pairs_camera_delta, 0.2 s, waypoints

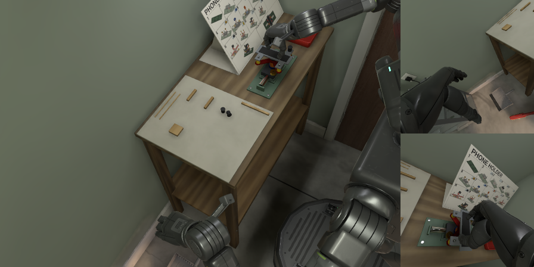R 264 -296 1290, 8 50 86, -58 -68 44, 26, tips 15 18 124, 15 76 125, 7 44 74, -10 40 66, -21 39 58. L -40 267 955, 11 54 83, 82 43 -38, 96, tips 15 12 123, 21 -106 124, 4 -106 125, -13 -107 122, -28 -104 102. Base. Camera 1926, -10 -54 -84

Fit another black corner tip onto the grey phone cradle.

R: position x=-34 y=+22 z=-11 rotation rx=+1.1 ry=+5.4 rz=+8.3 grip=-1 thumb thumb_x=+0 thumb_y=+0 thumb_z=+0 index index_x=+0 index_y=+0 index_z=+0 middle middle_x=+0 middle_y=+0 middle_z=+0 ring ring_x=+0 ring_y=+0 ring_z=+0 little little_x=+0 little_y=+0 little_z=+1 | L: position x=+0 y=+0 z=+0 rotation rx=+0.1 ry=+0.0 rz=+0.0 | base forward=+0 left=+0 turn_left=+0.0
